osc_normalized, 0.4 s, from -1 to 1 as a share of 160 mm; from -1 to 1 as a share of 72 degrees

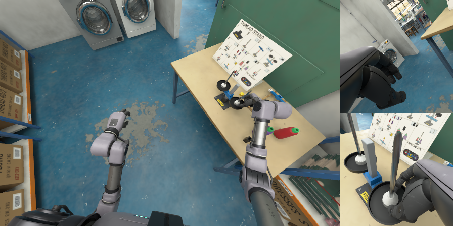R 623 -368 112, 12 44 -89, 91 -40 -8, 12, tips 12 27 124, 22 65 125, 5 43 70, -11 40 62, -27 38 56. L 408 290 119, 43 6 -90, -90 -4 -43, 25, tips 15 -27 124, 22 -67 125, 5 -67 125, -11 -40 66, -27 -38 59. Base. Head 9 67. Camera 218 9 739, 39 6 -92, 16 -99 0

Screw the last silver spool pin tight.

[-0.021, 0.014, 0.000, 0.001, 0.003, -0.575, 1.00, 0.004, -0.070, 0.025, 0.006, 0.070, 0.032, 0.000, 0.000, -0.023, 0.000, 0.006, -0.017, -0.001, 0.006, -0.017, 0.000, 0.000, 0.000, 0.000, 0.000, 0.000, 0.49, 0.000, 0.000, 0.000, 0.000, 0.000, 0.000, 0.000, 0.000, 0.000, 0.000, 0.000, 0.000, 0.000, 0.000, 0.000, 0.000, 0.000, 0.000, 0.000, 0.000]
